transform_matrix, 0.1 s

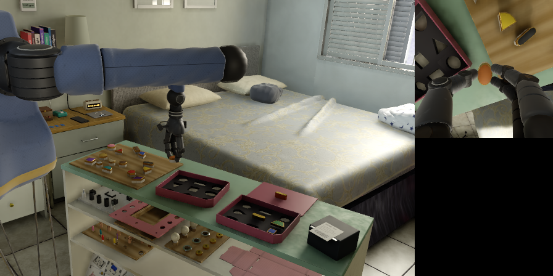R 760 -184 90, 0 0 -100, 49 87 0, 26, tips 0 -24 176, 15 24 178, -15 25 178. Base. Camera -597 -1173 798, 80 49 -35, 53 -84 5
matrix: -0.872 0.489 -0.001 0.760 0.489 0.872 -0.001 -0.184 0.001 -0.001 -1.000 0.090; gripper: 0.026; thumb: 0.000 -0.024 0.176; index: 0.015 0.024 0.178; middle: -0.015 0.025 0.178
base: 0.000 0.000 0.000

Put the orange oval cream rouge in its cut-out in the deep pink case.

matrix: -0.740 0.673 -0.014 0.738 0.673 0.740 -0.001 -0.244 0.010 -0.010 -1.000 0.092; gripper: 0.011; thumb: 0.000 -0.014 0.174; index: 0.015 0.016 0.176; middle: -0.015 0.019 0.176
